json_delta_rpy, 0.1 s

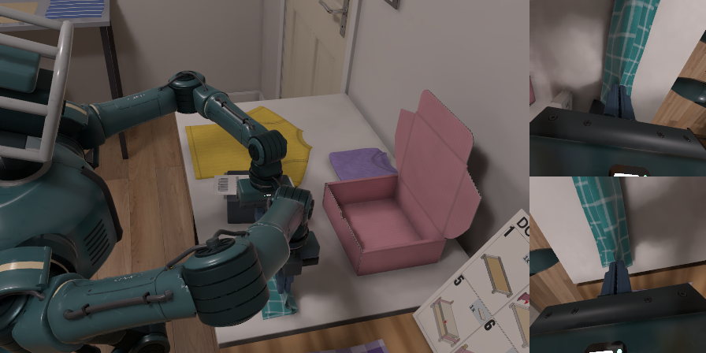R 459 -103 64, -2 -1 -100, 100 0 -2, 2. L 456 71 66, -3 -1 -100, -100 0 3, 2. Base. Camera 249 -710 830, 20 76 -61, 97 -23 3

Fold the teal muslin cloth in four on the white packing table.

{"right": {"position": {"x": 3.7, "y": 0.3, "z": -2.7}, "rotation": {"roll": 0.0, "pitch": 1.3, "yaw": 0.0}, "grip": 0.00}, "left": {"position": {"x": 3.2, "y": -0.1, "z": -2.7}, "rotation": {"roll": 0.0, "pitch": 1.4, "yaw": -0.2}, "grip": 0.00}}
